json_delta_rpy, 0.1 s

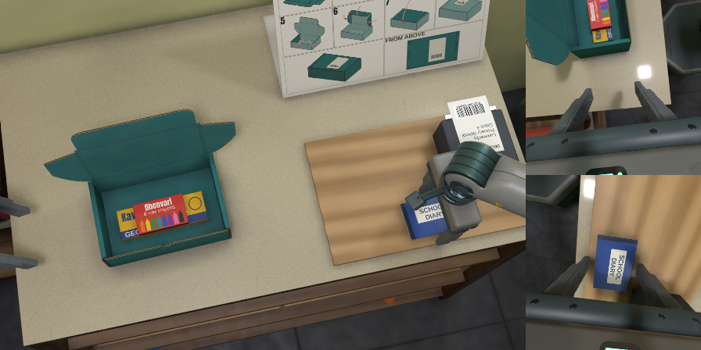R 530 -404 27, 0 0 -100, 100 1 0, 92. L 626 323 130, 1 -34 -94, -100 -2 0, 83. Base. Camera 255 -6 1324, 31 -7 -95, -22 -97 0

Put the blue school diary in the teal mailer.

{}
